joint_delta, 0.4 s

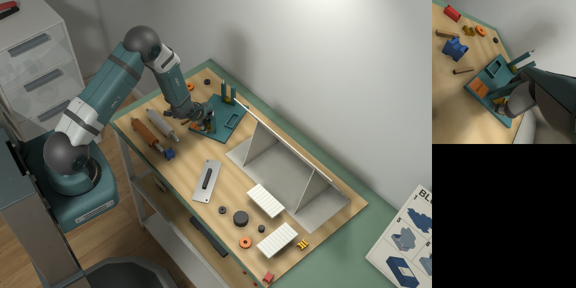R joints -16 56 112 -27 -16, 574 149 48, 11 -14 -98, 88 47 3, 15, tips 15 26 124, 15 66 126, 6 45 64. Torso joints 806. Base. Camera -35 -896 1467, 32 53 -78, 84 -55 -2

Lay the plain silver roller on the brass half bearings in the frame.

R500500500500500502t500499500i500503499m500498509 B500500500
